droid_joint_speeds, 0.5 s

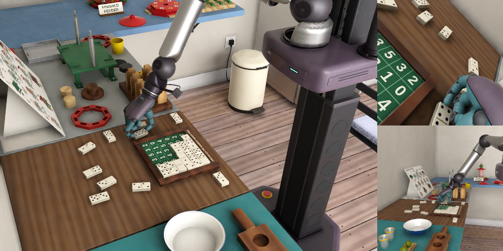R joints 63 83 37 93 6 -4 -83, 518 -187 4, 0 1 -100, 97 25 0, 28, tips 16 17 107, 16 77 107, 6 44 74, -10 40 66, -21 39 59. Torso joints 812. Base. Camera 910 896 869, -38 -72 -58, -89 45 3

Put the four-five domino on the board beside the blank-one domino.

[-0.02, -0.10, -0.01, 0.06, 0.04, 0.00, 0.04, 0.86, 0.000, 0.011, -0.005, 0.001, -0.008, -0.002, 0.000, 0.000, -0.008, 0.000, -0.001, -0.010, 0.000, 0.000, -0.007, 0.000, 0.000, 0.000, 0.000]
